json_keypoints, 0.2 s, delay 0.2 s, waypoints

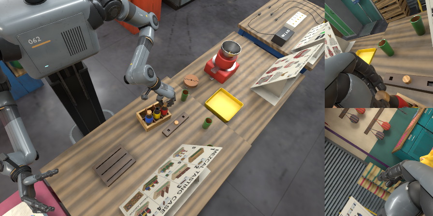R 459 -285 218, 60 79 14, 80 -60 1, 96, tips 17 -13 122, 29 106 123, 6 107 125, -18 107 121. L 392 296 149, 1 0 -100, -62 -78 -1, 13, tips 17 -32 123, 25 -62 124, 6 -60 124, -14 -42 57. Camera 748 -97 979, -35 38 -86, 63 78 8
{"right": {"points": [386.9, -379.4, 201.8, 412.5, -249.6, 218.0, 504.9, -319.7, 218.6], "thumb": [16.9, -12.7, 121.9], "index": [29.1, 106.0, 123.5], "middle": [5.6, 107.0, 124.6], "ring": [-18.0, 106.8, 121.1]}, "left": {"points": [390.3, 295.3, 268.7, 382.0, 283.1, 148.5, 402.3, 308.7, 148.9], "thumb": [16.8, -31.9, 123.0], "index": [24.9, -61.8, 124.4], "middle": [5.6, -60.2, 124.4], "ring": [-13.5, -42.4, 56.6]}}

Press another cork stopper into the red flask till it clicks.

{"right": {"points": [387.8, -378.8, 201.8, 412.8, -248.8, 218.0, 505.5, -318.5, 218.6], "thumb": [16.8, -12.7, 121.9], "index": [29.1, 105.9, 123.5]}, "left": {"points": [390.9, 296.1, 268.5, 381.8, 282.8, 148.3, 403.4, 310.0, 148.7], "thumb": [16.7, -30.2, 123.3], "index": [24.9, -63.6, 124.6], "middle": [5.6, -61.9, 124.6], "ring": [-13.3, -41.6, 57.0]}}
